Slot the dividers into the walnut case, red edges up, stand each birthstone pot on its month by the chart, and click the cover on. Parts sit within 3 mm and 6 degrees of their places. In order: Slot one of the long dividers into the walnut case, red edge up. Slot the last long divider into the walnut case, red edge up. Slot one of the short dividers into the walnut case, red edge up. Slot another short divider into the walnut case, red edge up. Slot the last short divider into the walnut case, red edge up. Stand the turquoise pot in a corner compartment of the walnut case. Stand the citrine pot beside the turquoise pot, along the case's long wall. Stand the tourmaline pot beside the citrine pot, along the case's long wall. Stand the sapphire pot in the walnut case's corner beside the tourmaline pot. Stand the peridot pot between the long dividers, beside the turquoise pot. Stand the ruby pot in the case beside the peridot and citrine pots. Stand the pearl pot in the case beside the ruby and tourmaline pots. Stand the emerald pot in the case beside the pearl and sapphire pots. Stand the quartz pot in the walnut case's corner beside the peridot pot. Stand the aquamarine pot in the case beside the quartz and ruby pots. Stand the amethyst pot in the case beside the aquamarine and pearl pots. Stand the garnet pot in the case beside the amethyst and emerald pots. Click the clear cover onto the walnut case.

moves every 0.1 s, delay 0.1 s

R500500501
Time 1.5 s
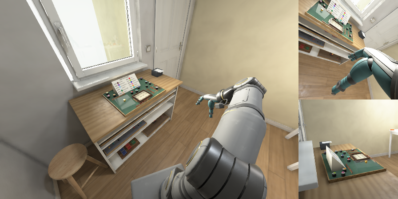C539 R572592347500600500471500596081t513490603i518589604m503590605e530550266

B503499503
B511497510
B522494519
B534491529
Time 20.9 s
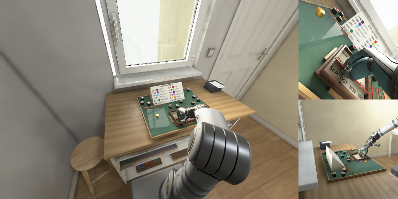C539 R552637362504599512469490595010t513528604i518551605m504551605e531555272

R500499501
R500493501
R499485501
R494478505
R487474511i500501500m500501500
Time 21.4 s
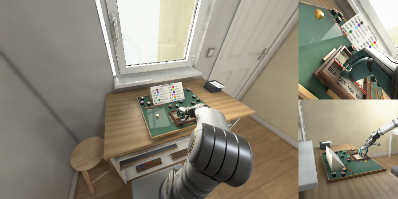C539 R552633363504599512469490595011t513527604i518551605m504551605e531555270

R474480523499500501500
R460488534499501502500
R445495546499501503500
R435498554499501503500
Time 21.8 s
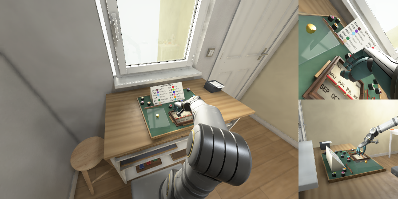C539 R544629370503599510470491595012t513527604i518552605m504552605e530555271

R429499558499500503500
R429501558499500504500
R437507551
R449514541500501503500
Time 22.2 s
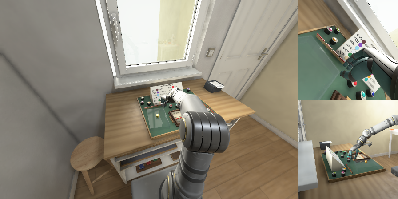C539 R523628387500600508470492595012t513527604i518552605m504552605e530557283

R466519528500501502500
R481519516
R491514508
hold
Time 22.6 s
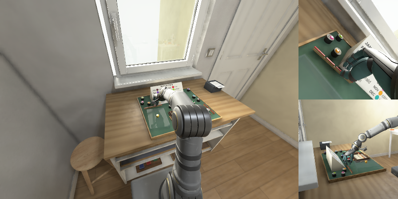C539 R512634395498600508471492595012t513527604i518552605m504552605e528561294

R499503501
hold
hold
hold
hold
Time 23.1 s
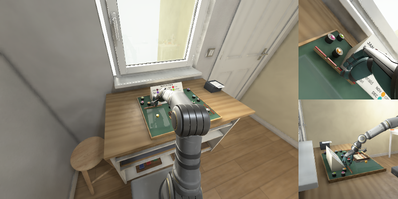C539 R512635396498600508471491595012t513527604i518552605m504552605e528561295

hold
R501500500
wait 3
R500502500
R500505500
R500508500
R500510500
R500509500
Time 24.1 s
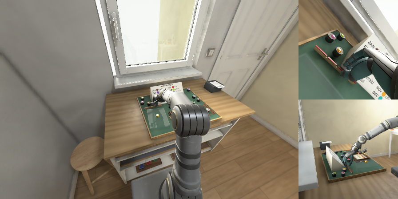C539 R512637396498600509471491595012t513527604i518552605m504552605e528561296

R500508500t500501500i499498500m500498500
Rt500503500i499495500m500495500
Ri500495500
Rt499503500i500495500m500495500
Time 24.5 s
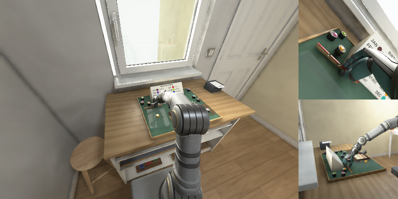C539 R512639396498600508471491595008t513529604i517549605m504549605e528562297

Rt499503500i500495500m500495500
Rt500503500i500495500m500495500
Rt500503501m500496500
Rt500502499m500500499
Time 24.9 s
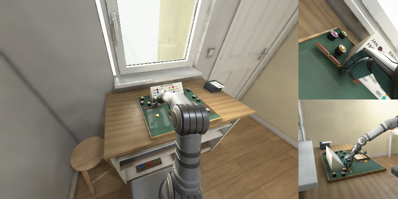C539 R512639396498600508471491595001t513531604i518544606m504544606e528562297

Rt501507497i499495497m500499498
Rt501512495i499493496m500497498
hold
R501497500i500493497
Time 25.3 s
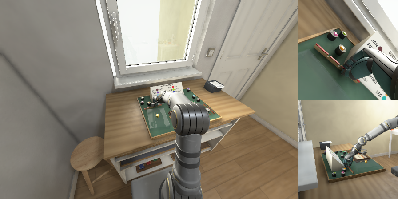C539 R512639396498600508471491595000t512532604i517543605m504544605e528562297

R501493500m500496498
R502486500
R505480498
R515475494
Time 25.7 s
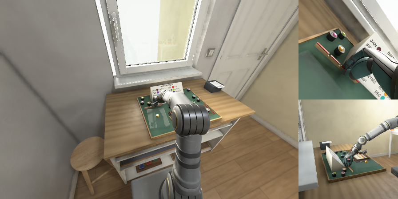C539 R512637396498600508471491595000t512532604i518543605m504544605e528561295

R528473489500500499500
R546475482
R561480476
R572487471500499498500
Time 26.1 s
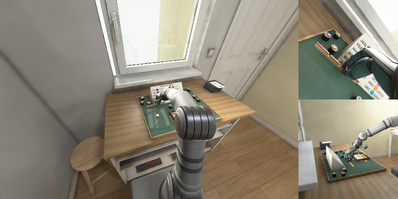C539 R519630393498600509471491595000t512532604i518543605m503544605e529559291

R578493469
R579498468501500498500
R577501469501500498500
R566506473
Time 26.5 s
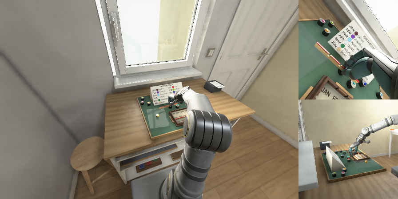C539 R545627382500600509471491595000t512532604i518543605m503544605e534557283

R554509478500500498500
R536511486
R522510492
R510507496
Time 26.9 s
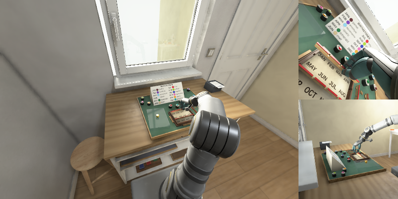C539 R560629376501600510470491595000t512532604i518543605m503544605e536557283

hold
hold
hold
hold
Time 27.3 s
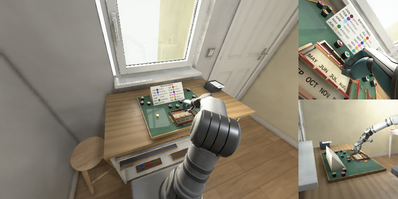C539 R563630375502600509470491595000t512532604i518543605m503544605e537557283

R499500501500501499500
R499501501500502497500t502511496
R499502501500503496500
R499503501500504495500
R498504501500504496500
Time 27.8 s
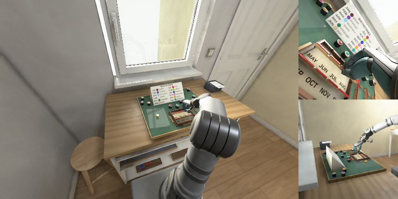C539 R563631375505599509473492596000t513532604i518543605m503544605e536557283

R499504501
R499504501
R499504502
R499503503499500500500
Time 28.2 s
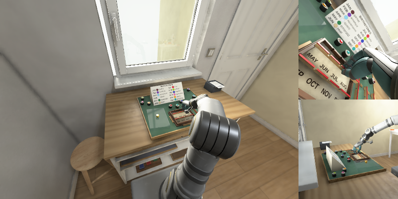C539 R562632375508599509475493597000t513532604i518543605m503544605e535557282

R499503503
hold
R498502500
R498501499
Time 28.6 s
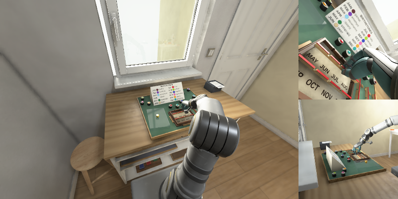C539 R562633376508599509475494597000t513532604i518543605m503544605e536557283

hold
hold
hold
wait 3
R499501501500500501500
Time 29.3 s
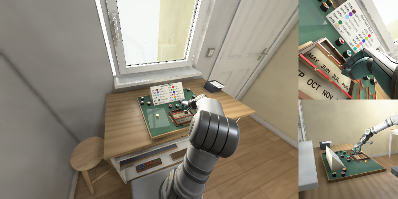C539 R562633375508599509475494597000t513532604i518543605m503544605e535557283

R499502501499500502500
R500503501499500503500
R500504500499500503500
R501504500499500504500
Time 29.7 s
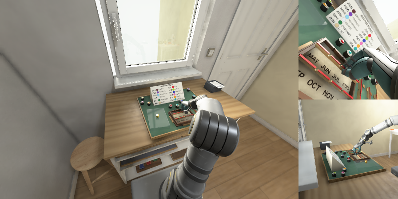C539 R562634376505600508475494597000t512532604i518543605m503544605e536557284

hold
hold
hold
hold
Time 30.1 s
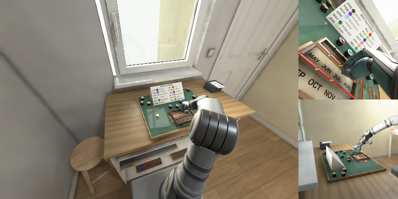C539 R562635375503600507475494597000t512533604i518543605m503544605e537558284

R500501501
R500503501
R501505501
R501505501
R500505501
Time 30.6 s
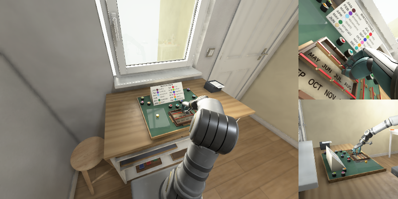C539 R562636376503600507475494597000t513532604i518543605m503544605e537558285

R500504500t502508497i499495498
R500503500t501503499i500498499m500499499
Rt500499500i500501500m500501500
Rt500499500i500501500m500502500
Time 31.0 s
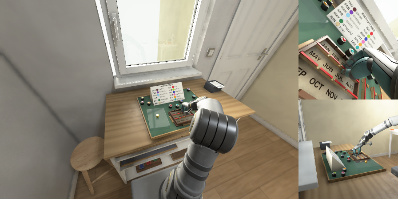C539 R562637376503600507475494597000t513531604i519544605m503545605e537558285

Rt500498500i500502500m500502500
Rt500498500i500503500m500503500
Rt500497500i500504500m500503500
Ri500505500m500504500
Rt500499500
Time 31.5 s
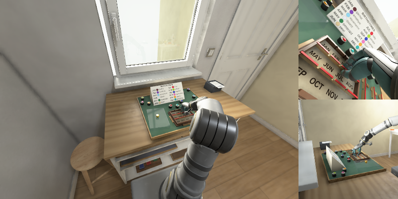C539 R562637376503600507475494597007t513529604i518548605m503548605e537558285

hold
R500499501m500501500
R500495501i499501500
R500491500t500499500
R502485501500504500500
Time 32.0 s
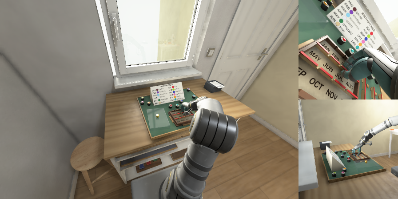C539 R562637376503600507475494597010t513528604i518551605m503551605e537558285

R506482501500509500500i500501500m500501500
R512485503500520501500
R518490503500531501500
R523496504500540501500
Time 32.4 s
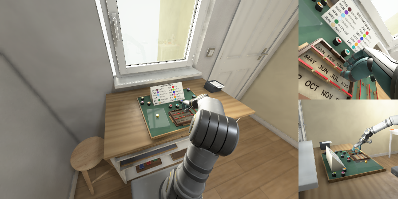C539 R564632376503600507487494599012t513527604i518552605m503552605e535557283

R526499505501546501500
R527499507502549501500
R527499507503550501500
R528498508503551500500
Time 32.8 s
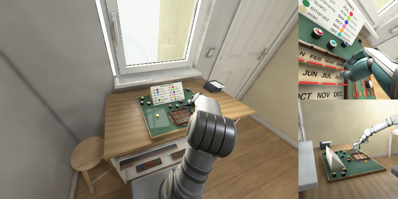C539 R571632377504600504528495596012t513527604i518552605m503552605e534557283

R531498508503553500500e480509530
R531500508503553499500e478514537
R530504507503551498500
R525507505502543498500
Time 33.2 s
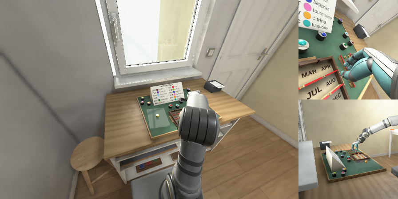C539 R580632379505600504574494567012t513527604i518552605m503552605e529559291

R518510504501532498500
R512510502501521499500
R506507501
hold
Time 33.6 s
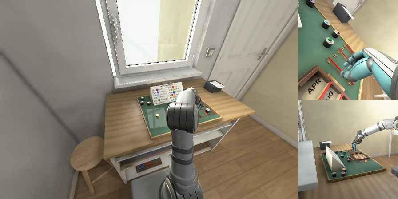C539 R587634380508600503594491532012t513527604i518552605m503552605e524565302

hold
hold
hold
R500502501
R500505501
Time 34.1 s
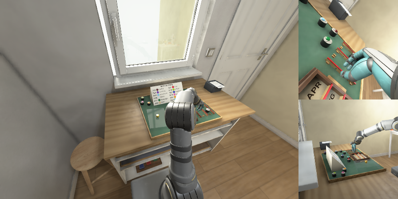C539 R587635380508600503595491529012t513527604i518552605m503552605e524565303

R500508501
R500510501
R500510501
R500508500t500501500i500499500m500498500
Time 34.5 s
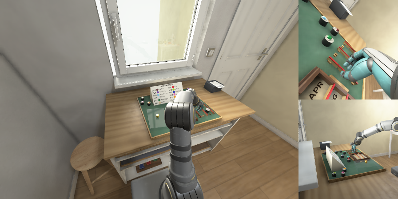C539 R587637380508600503595491529012t513527604i518552605m503552605e524566304

R500505500t500504500i500496500m500496500
Rm500496500
Ri500496500m500496500
Rt500503500i500496500m500496500
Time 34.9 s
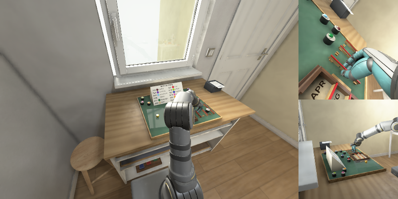C539 R587639380508600503595491529005t513530604i518548605m503548605e524567304

Rt500503500i500496500m500496500
Ri500495500m500495500
Rt500499500i500498500m500499500
Rt501504499i500498499m500499499
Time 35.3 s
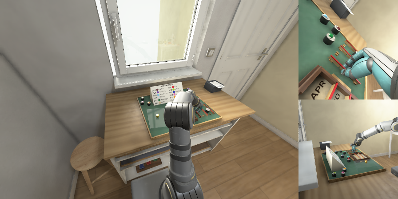C539 R587639380508600503595491529001t513531604i518545606m503545606e524567304

Rt501510496i499495497m500498498
R500499500t501512496i499494497m500497498
R500493500
R499485500i500493497m501496498
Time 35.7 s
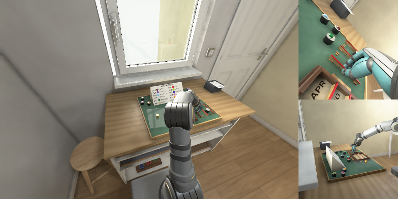C539 R587639380508600503595491529000t513533604i517544605m503545605e524566304

R493475498
R483469494
R465473488501500500500
R448482481502501501500
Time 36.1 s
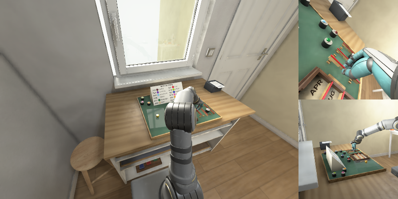C539 R584632379508600503595491530000t513533604i518544605m504545605e523565301

R431491475503500501500
R423497472503500501500
R427500474503500501500
R439501478
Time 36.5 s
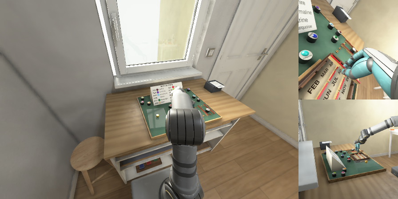C539 R561628371508599507595491529000t513533604i518544605m504545605e522558285

R458504485502500501500
R475507491501500501500
R488507496
hold
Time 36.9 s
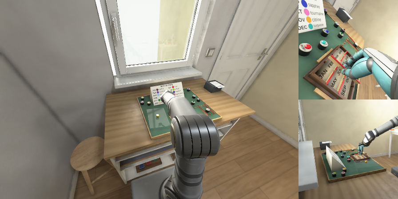C539 R550630368507599509595491529000t513533604i518544605m504545605e523556281

hold
R500501500
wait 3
R501501501499501500500
R502502502498502500500
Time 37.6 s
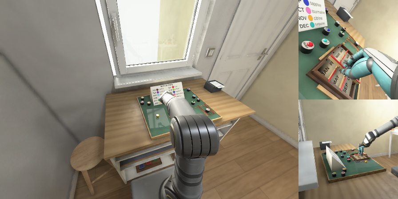C539 R550630367507599509595491529000t513533604i518544605m504545605e523556281

R503503502498502501500
R503504502498502501500
R502504501
R501505501499501500500
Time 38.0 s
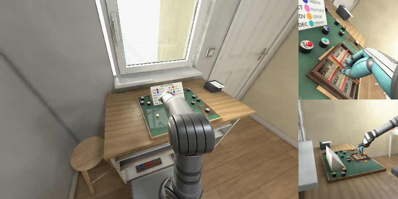C539 R551631368506600507596492527000t513533604i518544605m504545605e522557282

R500504501
R499503500
R498502500
R497502499
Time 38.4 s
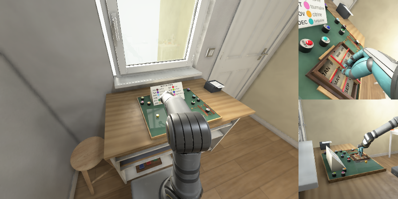C539 R551633368506600506596492526000t513533604i518544605m504545605e521557283

R499502499
R501502498t502510496i499494498m500495498
hold
hold
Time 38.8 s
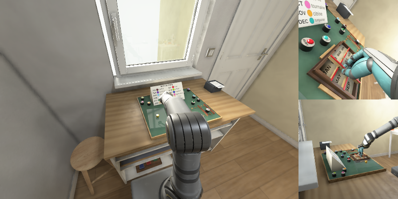C539 R550633367506600506596492526000t513533604i518544605m504545605e521557283

hold
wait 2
R500499500501499501500
hold
hold
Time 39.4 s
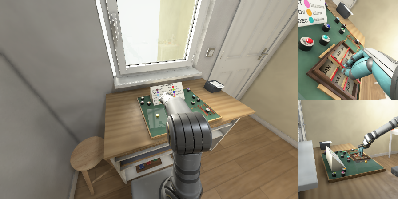C539 R550633367506600506596493527000t513533604i518544605m504545605e522557283

R500500500499500500500
R500502500498500499500
R500503500497500499500
R500503501496500499500
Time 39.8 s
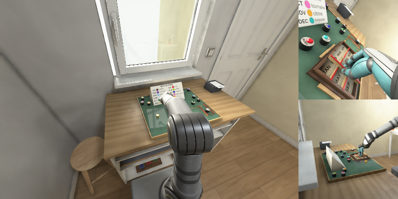C539 R550634367506600506596493527000t513533604i518544605m504545605e521557283

R500503501495500499500
hold
hold
hold
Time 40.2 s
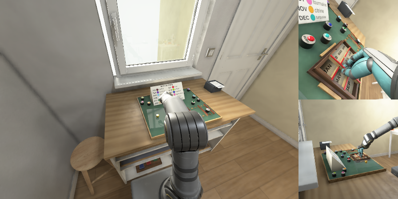C539 R550634367507600501596493528000t514533604i518544605m504545605e520558285

hold
R500502501
R500503501
R500505501
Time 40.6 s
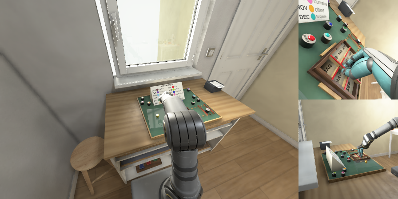C539 R550635367507600501596493528000t513533604i518544605m504545605e519558285

R500505501
R500505501t500510497
R500504500t500507498i500496498m500496498
Rt500503499i500499499m500499499
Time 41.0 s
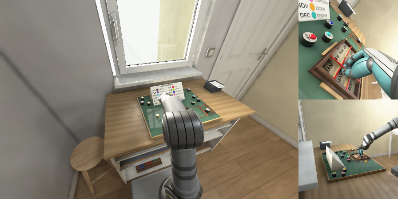C539 R550636367507600501596493528000t513533604i518544605m504545605e519558286

Rt501500500i500501500m500501500
Rt501499500i500501500m500501500
Rt500498500i500502500m500502500
Rt500497500i500502500m500502500
Rt500497500i500503500m500503500
Ri500504500m500504500
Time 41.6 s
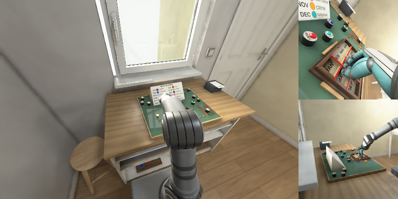C539 R550637367507600501596493528004t513531604i518547605m504547605e519558286

R501500501t500498500
hold
R501499501i500501500
R500493500
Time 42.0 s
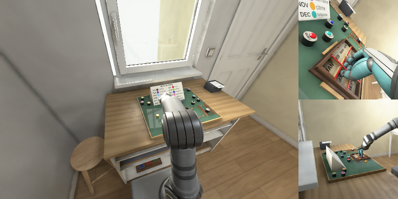C539 R550637367507600501596493528010t513528604i518551605m504551605e519558286

R501486501
R506483503
R514483507t499499500i500501500m500501500
R528488515500500499500
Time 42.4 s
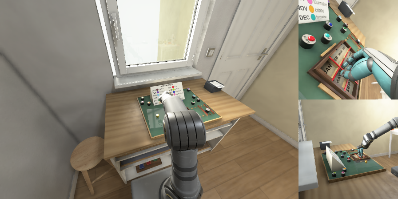C539 R551633368507600501596493528011t513528604i518551605m504551605e520558285

R543493523
R558498531501499499500
R569499536
R575500538
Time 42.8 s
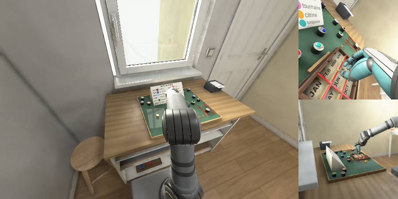C539 R564631375507600501596493528012t512527604i518552605m504552605e519561294

R577500539501499499500
R573503537
R566506534
R552511526501499499500
